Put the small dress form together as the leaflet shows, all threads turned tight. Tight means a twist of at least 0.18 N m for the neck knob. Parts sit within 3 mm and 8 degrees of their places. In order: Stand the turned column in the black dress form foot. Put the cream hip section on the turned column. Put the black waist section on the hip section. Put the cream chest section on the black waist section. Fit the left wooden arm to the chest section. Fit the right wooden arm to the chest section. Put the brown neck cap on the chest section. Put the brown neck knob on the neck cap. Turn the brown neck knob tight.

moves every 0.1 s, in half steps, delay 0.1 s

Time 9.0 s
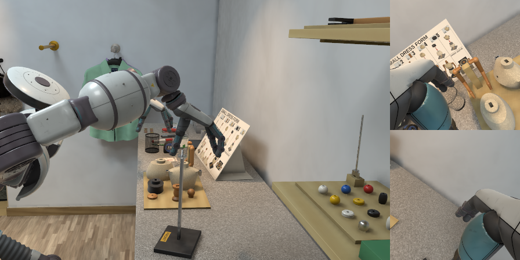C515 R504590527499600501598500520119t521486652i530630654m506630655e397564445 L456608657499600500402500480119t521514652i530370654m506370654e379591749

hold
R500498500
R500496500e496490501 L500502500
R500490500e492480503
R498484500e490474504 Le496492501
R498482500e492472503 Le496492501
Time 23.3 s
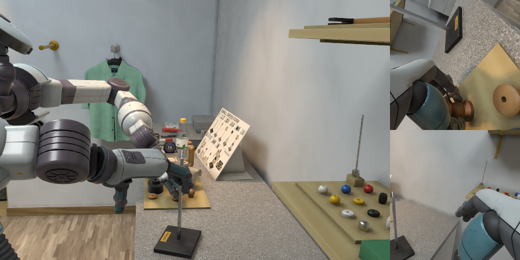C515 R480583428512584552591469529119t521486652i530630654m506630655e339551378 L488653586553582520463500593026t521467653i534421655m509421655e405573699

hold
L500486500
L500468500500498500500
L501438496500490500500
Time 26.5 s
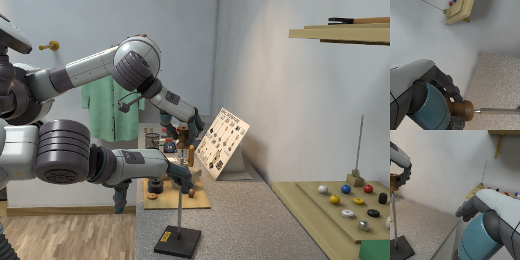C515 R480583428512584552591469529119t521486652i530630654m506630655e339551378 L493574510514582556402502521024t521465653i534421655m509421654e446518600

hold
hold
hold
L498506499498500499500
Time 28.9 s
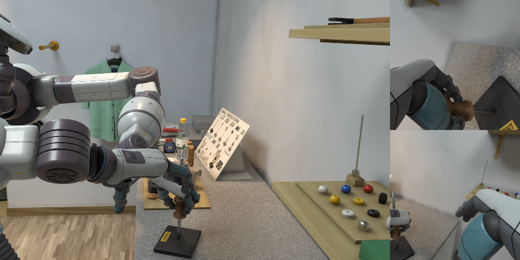C515 R480583428512584552591469529119t521486652i530630654m506630655e339551378 L493633510514584553402503520024t521465653i534421655m509421654e454550596

L500568500e502540492
L500550500e501528492
L500536500
L500528500
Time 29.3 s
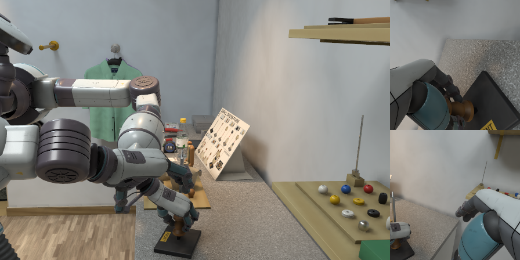C515 R480583428512584552591469529119t521486652i530630654m506630655e339551378 L493647510514584553402503520024t521465653i534421655m509421654e454558594

L500522500
L500512500
hold
hold
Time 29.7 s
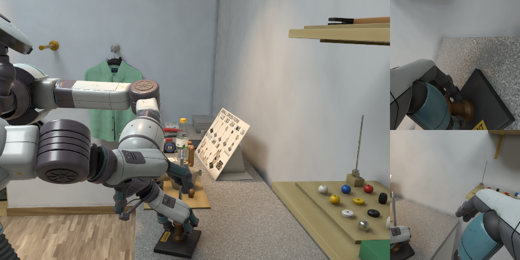C515 R480583428512584552591469529119t521486652i530630654m506630655e339551378 L493651510514584553402503520024t521465653i534421655m509421654e454561594

hold
Lt501492498i499506498m500503499
Lt501500500i500500501m500501500
Lt500501500i500499500m500499500
Li500499500
Lt500501500i500499499m500499500
Li500499500m500499500
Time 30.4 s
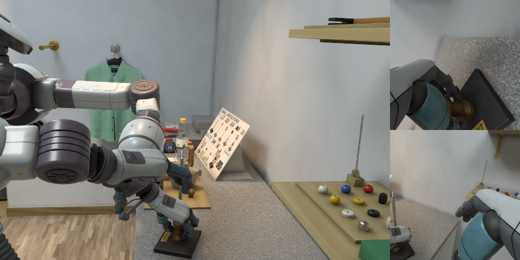C515 R480583428512584552591469529119t521486652i530630654m506630655e339551378 L493651510514584553402503520028t521467654i535419655m509419654e454561594

Lt500505500i500495500m500495500
Lt500506500i499493500m500492500
Lt500504500m500494500
Lt500501500i499498499m500498500
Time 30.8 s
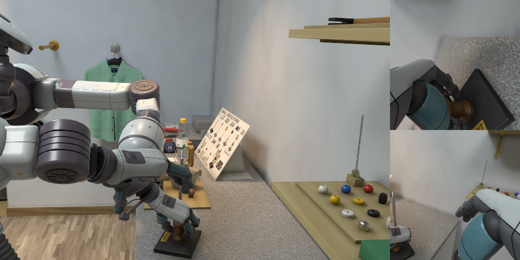C515 R480583428512584552591469529119t521486652i530630654m506630655e339551378 L493651510514584553402503520038t521472654i534414655m509413654e454561594

Lt501499500
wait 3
L500492500t500503500i500496500m500497500
L500478500t500506500i500493500m500493500
L500458500t500508500i500491500m500491500
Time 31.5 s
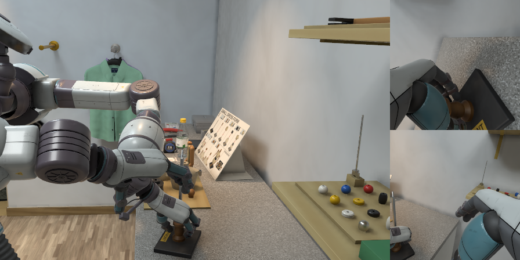C515 R480583428512584552591469529119t521486652i530630654m506630655e339551378 L493651510514584553402503521039t522472654i533412654m509413654e454561594

L499440502t500500499i500500501m501500500e499460510
L499422502500502500500t500501500i500499500m500499500e497448510
L500410500502504501500t500503500i500498500m500497500e496444513
L498400499502508501500t500508500i500492500m500492500e493440521
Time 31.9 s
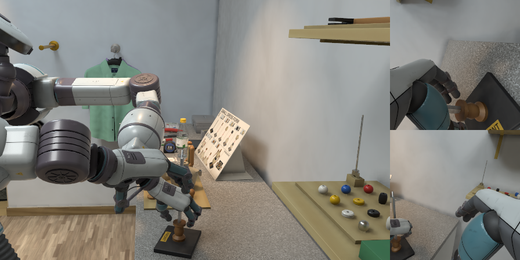C515 R480583428512584552591469529119t521486652i530630654m506630655e339551378 L493639511514584553402503521048t522476653i533407655m509408654e454553596

L498396499500512500500t500511500i500490500m500490500e492436527
L500388500500514500500t500512500i500489500m500489500e488432530
L499388502499514502500t500512500i500489500m500488500e487436534
L499386504499516502500t500512500i500488500m500488500e484436537
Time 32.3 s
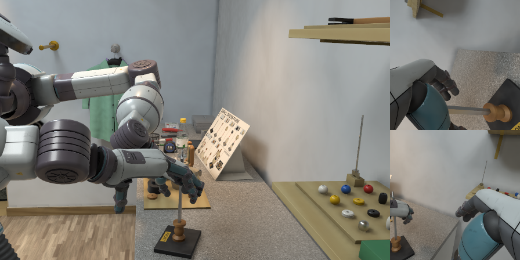C515 R480583428512584552591469529119t521486652i530630654m506630655e339551378 L493618510519584552404503529069t521487653i534397655m509397655e452540601

L499388510499518502500t500512500i500488500m500489500e482440543
L500390525500520500500t500511500i500489500m500489500e479442558
L499404548501522503500m500493500e477450579
L502430574499524502500
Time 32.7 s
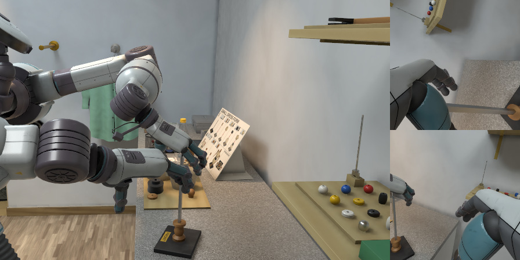C515 R480583428512584552591469529119t521486652i530630654m506630655e339550378 L493594512524584549409503541099t521502653i534382655m509383655e449527611

L505458598499524502500
L504494613499522502500e469510637
L505516615499520502500e463518631
L505532611500518500500e461530624
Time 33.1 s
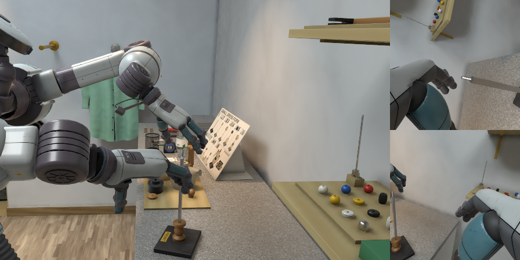C515 R480583428512584552591469529119t521486652i530630654m506630655e339551378 L494585530532584544417502556106t521505653i534379655m509379655e443524636

L504536606500516500500e455534620
L501540608501514503500e450538618
L501538609501514503500e443540614
L497540608499516502500e436544610
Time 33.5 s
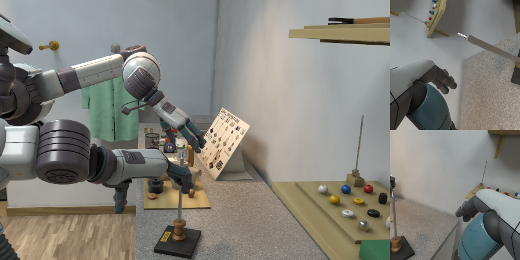C515 R480583428512584552591469529119t521486652i530630654m506630655e338551378 L494592553537584540425502566106t521505653i534379655m509379655e433531661

L491538606499516502500e425538610
Re500502500 L484540608499516502500e419542604
L481536605500516500500e412542600
L475544605501516503500e407548594
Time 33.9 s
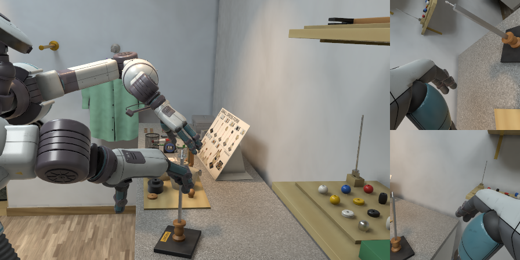C515 R480583428513584552591469529119t521486652i530630654m506630655e338550378 L493599575541584535433501575106t521505653i534379655m509379655e418539684

L474534603500516500500e399540586
L465540602499516502500e393538579
L462538601499516502500
L458536600499516502500
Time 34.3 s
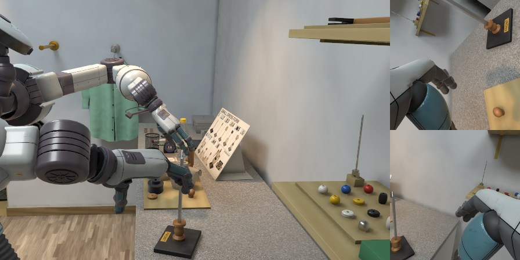C515 R480584428512584552591469529119t521486652i530630654m506630655e339551378 L487608596544585530443501582106t521505653i534379655m509379655e397549703

L454540599501516503500
L453538596502516501500
L455538597500514500500
L456538593499514502500
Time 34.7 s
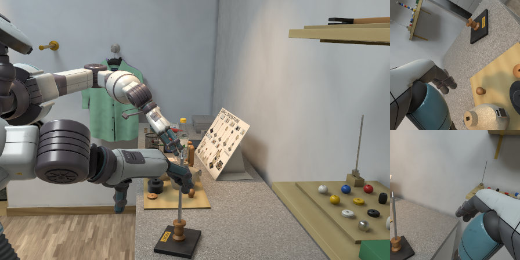C515 R480583428512584552591469529119t521486652i530630654m506630655e338551378 L478616616547585525454500589106t521505653i534379655m509379655e372558716

L459534588499514502500
L465530577501512503500
L468528567502510501500
L475532551502508501500
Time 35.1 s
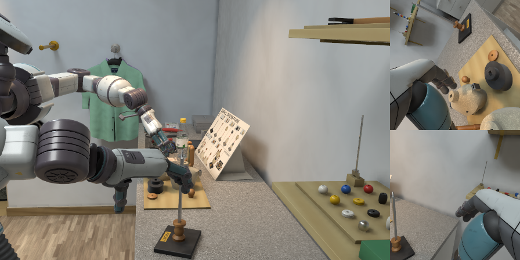C515 R480583428512584552591469529119t521486652i530630654m506630655e339551378 L469623634549585519463500593106t521505653i534379655m509379655e349565721

L482540538499506502500e460518500
L491542520499504502500
L498540508
L503524499
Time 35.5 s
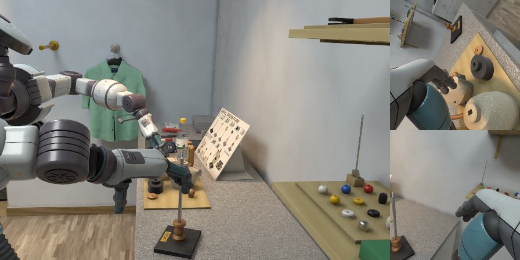C515 R480584428512584552591469529119t521486652i530630654m506630655e339552378 L465630642549585517467501595106t521505653i534379655m509379655e340568722

L501510498
hold
hold
L500514500
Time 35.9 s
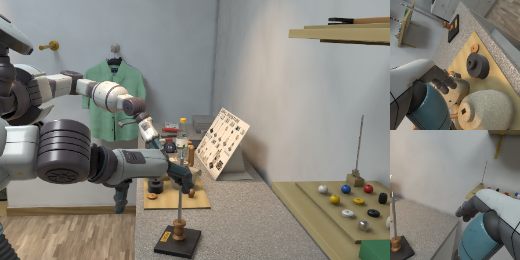C515 R480583428512584552591469529119t521486652i530630654m506630655e339551378 L465634642549585517467500595106t521505653i534379655m509379655e341568722

L502534501
L502554501
L499562502
L499564502
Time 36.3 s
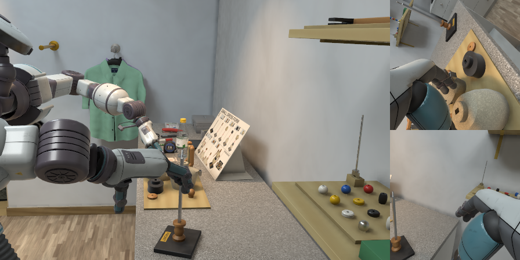C515 R480583428512584552591469529119t521486652i530630654m506630655e339551378 L465640642549585517467500595106t521505653i534379655m509379655e342568722

L500558500
L498544499
L500530500
L500516500
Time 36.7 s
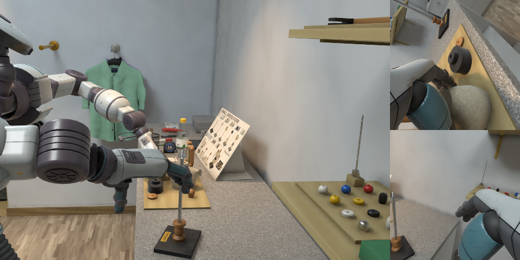C515 R480583428512584552591469529119t521486652i530630654m506630655e339551378 L465651642549585517467500595106t521505653i534379655m509379655e346568721

hold
hold
Lt500499500m500501500
Lt500496500i500504500m500505500
Lt500496500
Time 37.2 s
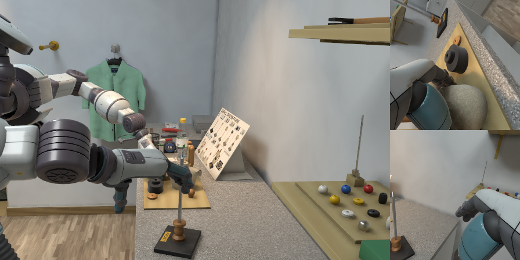C515 R480583428512584552591469529119t521486652i530630654m506630655e339551378 L465653642549585517467500595105t521505653i534379655m509379655e346568721

Lt500496500m500505500
Lt500496500i500503500m500505500
Lt500496500i500503500m500505500
Lt500496500i500503500m500505500
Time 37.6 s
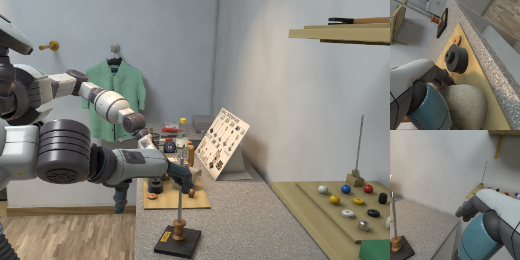C515 R480583428512584552591469529119t521486652i530630654m506630655e339551378 L465653642549585517467500595094t522499654i534384655m509386655e346568721

Lt500501500i500503500m500500499
Li500503500m500499500
Li500503500
Li500503500
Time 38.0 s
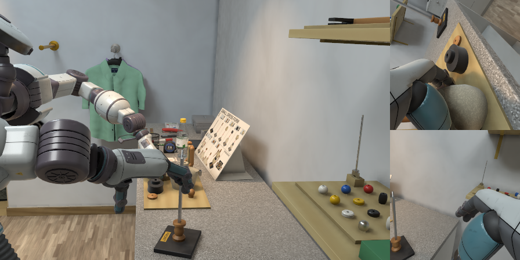C515 R480583428512584552591469529119t521486652i530630654m506630655e339551378 L465653642549585517467500595093t522500653i533387655m509386654e346568721

Li500499500
Lt500491501i500503500m500505500
Lt500481501i500507500m500509499
Lt501475500i499511500m500512499
hold
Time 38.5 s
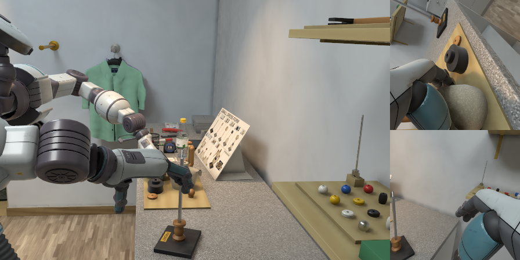C515 R480583428512584552591469529119t521486652i530630654m506630655e339551378 L465653642549585517467500595088t521497654i534389655m509388654e346568721

Lt501476499i499512500m500512499
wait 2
L500484500500498500500
L500462500
L500430500501492498500
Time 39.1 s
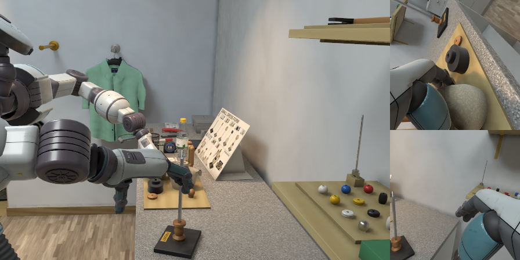C515 R480583428512584552591469529119t521486652i530630654m506630655e339551378 L465652642549585517467500594087t522496654i534389655m509388654e346568721

L499406497500484500500
L499392485500478500500
L499392470502476501500
L499406445502476501500
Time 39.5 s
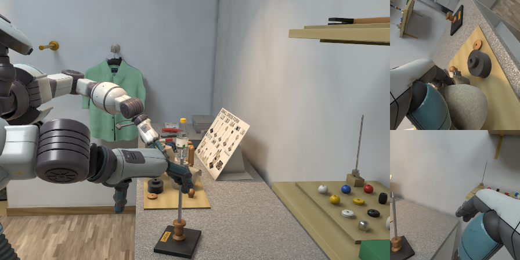C515 R480583428512584552591469529119t521486652i530630654m506630655e339551378 L465632641547585523456500590087t522496654i534389655m509388654e342567722

L498424420500476500500
L498442401500476500500e601470486
L498452392500478500500e620454477
L497454390500478500500e633442465
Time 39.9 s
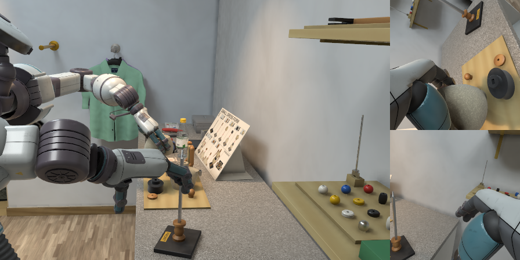C515 R480583428512584552591469529119t521486652i530630654m506630655e339551378 L464617625542585531441499581087t522496654i534389655m509388654e355564720

L495458391500478500500
L495456389500478500500
L497456390500480500500e643434426
L501456391500480500500e643430407
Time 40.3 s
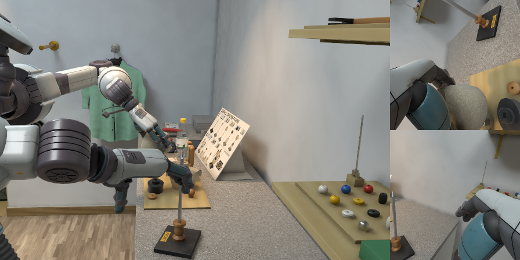C515 R480583428512584552591469529119t521486652i530630654m506630655e339551378 L463608603537585538429499570087t522496654i534389655m509388654e383552711

L505454390500478500500e638430395
L509456392500478500500e629434384
L516452392500478500500e613432376
L521454393500478500500e601440373
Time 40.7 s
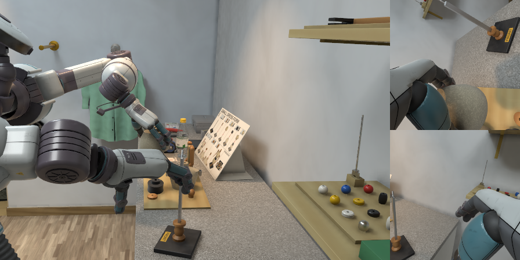C515 R480583428512585552591469529119t521486652i530630654m506630655e339551378 L465599581530585543419500558087t522496654i534389655m509388654e412538690

L525456395502478501500e590446369
L531456396502478501500e577454369
L535454398500478500500e561454373
L540454399500480500500e550460375
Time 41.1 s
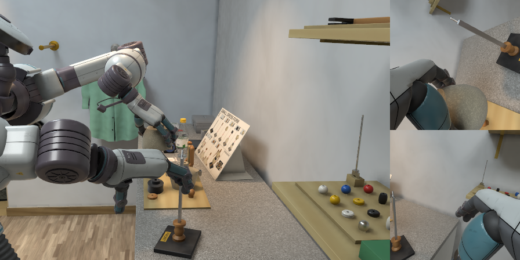C515 R480584428512585552591469529119t521486652i530630654m506630655e339551378 L470590559522585548410498544087t522496654i534389655m509388654e431526663

L544454401501480498500e543468377
L545458403501480498500e536474381
L547458404501480498500e527474383
L548456408499480497500e520478385
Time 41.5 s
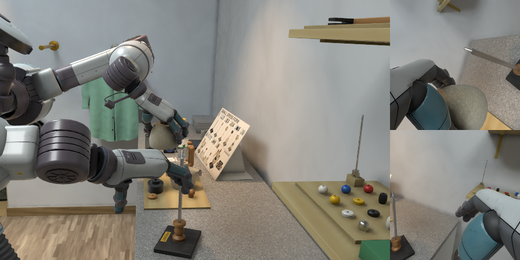C515 R480584428512585552591469529119t521486652i530630654m506630655e339551378 L479581539514585551404498530087t522496654i534389655m509388654e440519637

L545460411498480499500e512478389
L540462420498482499500e497460398
L537468430501486498500e490458407
L531470443501488498500e491472422
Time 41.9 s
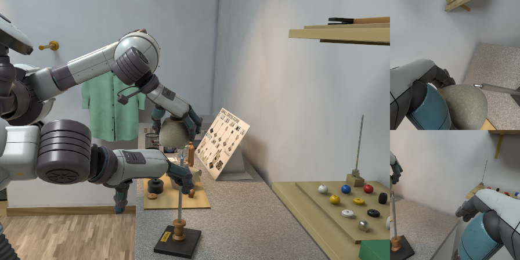C515 R480584428512584552591469529119t521486652i530630654m506630655e339551378 L488573521506585552401498515087t522496654i534389655m509388654e443513613

L526478452499490497500e498492434
L520492464499492497500e501502452
L517502474501494498500e502506461
L509518486e504510482
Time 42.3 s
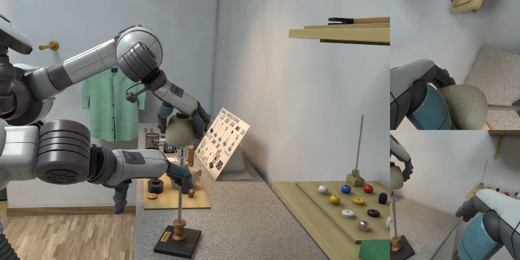C515 R480584428512584552591469529119t521486652i530630654m506630655e339551378 L493570512503585553400498508087t522496654i534389655m509388654e442510599

L502528494e504510493
L500520500e504508501
hold
L500500500
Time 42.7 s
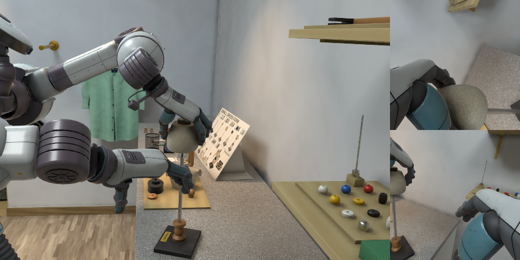C515 R480583428512584552591469529119t521486652i530630654m506630655e339551378 L494574510503585553400499507087t522496654i534389655m509388654e443512596

hold
hold
hold
L498510499
L497522501499500497500
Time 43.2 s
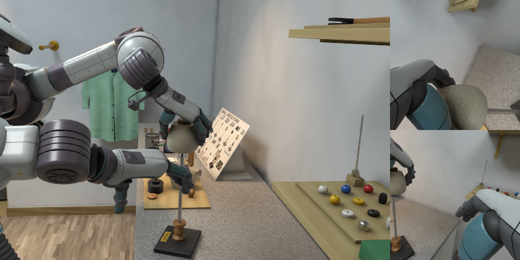C515 R480583428512584552591469529119t521486652i530630654m506630655e339551378 L494574510503585553400499507087t522496654i534389655m509388654e443512596

L498532499
L500534500
L500536500
L500538500e505512497
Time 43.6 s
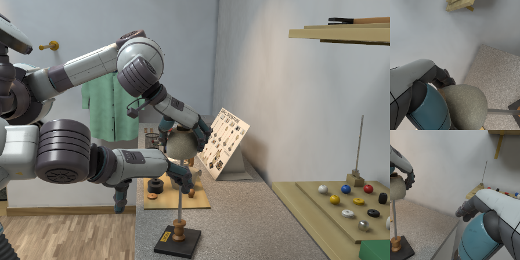C515 R480583428512584552591469529119t521486652i530630654m506630655e339551378 L493580510504585553400500507087t522496654i534389655m509388654e444515596

L500542500
L500546500
L500560500
L500572500
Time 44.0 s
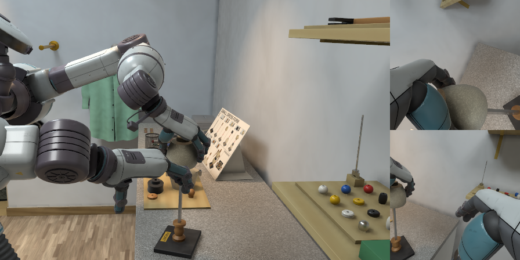C515 R480583428512584552591469529119t521486652i530630654m506630655e339551378 L493589510504585553400500507087t522496654i534389655m509388654e446519595

L500584500e513538492
L500584500e511536491
L500584500e511538491
L500582500
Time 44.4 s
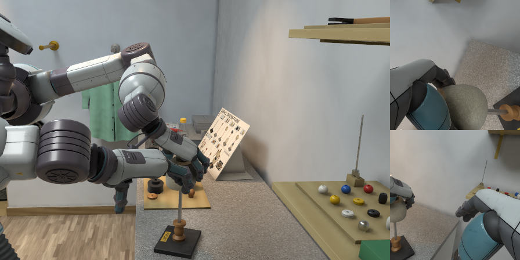C515 R480583428512584552591469529119t521486652i530630654m506630655e339551378 L494605510504585553400500507087t522496654i534389655m509388654e449527594

L500584500
L500582500
L500578500e509544490
L500568500e506534487
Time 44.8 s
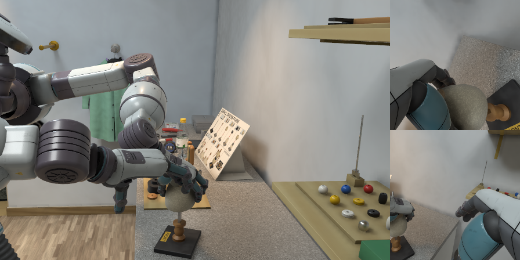C515 R480583428512584552591469529119t521486652i530630654m506630655e339551378 L493622510504585553400500507087t522496653i534389655m509388654e451537592

L500550500
L500534500
L500526500
L500522500
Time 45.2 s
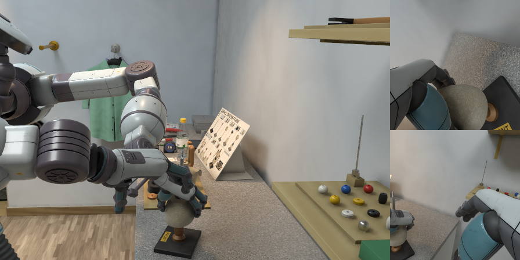C515 R480583428512584552591469529119t521486652i530630654m506630655e339551378 L494634510504585553400500507087t522496653i534389655m509388654e452543590

L500512500
hold
hold
Lt501482500i499509500m500509499
L500502500t500494500i500503500m500503500
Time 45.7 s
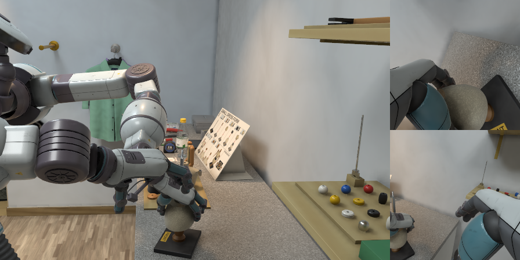C515 R480583428512584552591469529119t521486652i530630654m506630655e339551378 L494636510504585553400500507089t521497653i534389654m509388654e453545590

Lt500501500i500499500m500499500
hold
Li500499500m500499500
Lt500500501i500499500m500499500
Lt500502500i500497500m500497500
Lt500504500i500495500m500495500
Li500497500m500496500
Lt500502500i500497500
Li500499500
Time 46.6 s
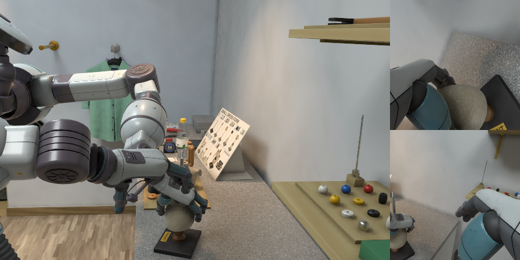C515 R480583428512584552591469529119t521486652i530630654m506630655e339551378 L493637510504585553400500507099t521503653i534383655m509382654e453545590

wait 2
L500494494t500503500i500497500m500497500
L499486485
L498472468i500497500m500497500
L496460455t500499500i500502500m500502500e491478462
